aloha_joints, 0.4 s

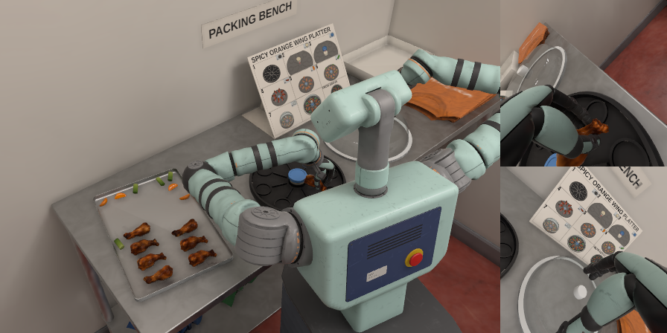R joints 51 115 -24 130 -108 74 -153, 423 -333 241, 0 0 -100, 100 0 0, 81, tips 13 -10 103, 18 89 104, 3 90 105. L joints 82 28 -67 116 88 -83 54, 352 -94 70, -3 9 -100, -27 96 10, 14, tips 12 -27 104, 17 -53 105, 3 -54 105. Torso joints 208. Base. Camera -468 505 1024, 68 -31 -66, -42 -91 -1
[1.431, 0.480, -1.171, 2.028, 1.528, -1.457, 0.935, 0.17, 0.012, -0.027, 0.104, 0.017, -0.053, 0.105, 0.003, -0.054, 0.105, 0.898, 2.004, -0.413, 2.269, -1.879, 1.288, -2.663, 1.00, 0.013, -0.010, 0.103, 0.018, 0.089, 0.104, 0.003, 0.090, 0.105, 0.208, 0.000, 0.000, 0.000]

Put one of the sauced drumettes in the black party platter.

[1.425, 0.435, -1.179, 1.987, 1.512, -1.433, 0.881, 0.00, 0.014, -0.037, 0.101, 0.018, -0.046, 0.103, 0.003, -0.050, 0.104, 0.898, 2.005, -0.413, 2.269, -1.878, 1.286, -2.662, 1.00, 0.013, -0.010, 0.103, 0.018, 0.089, 0.104, 0.003, 0.090, 0.105, 0.208, 0.000, 0.000, 0.000]
